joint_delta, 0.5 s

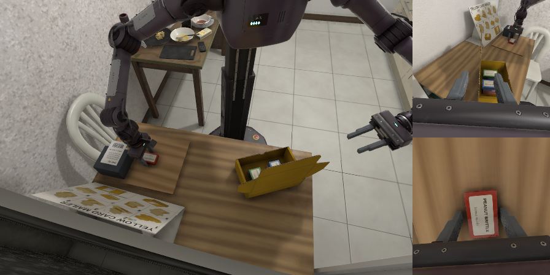R joints -28 60 6 78 -60 -14 -3, 274 -522 27, 5 11 -99, 91 -41 0, 65. L joints 39 47 -31 70 -84 32 9, 525 194 301, 5 -93 -37, -100 -5 -1, 44. Torso joints 908. Base. Camera 804 -309 906, -55 6 -83, 18 98 -5

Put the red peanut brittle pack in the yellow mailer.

R506499496498499498500473 L501499499499500500500500 B500500500
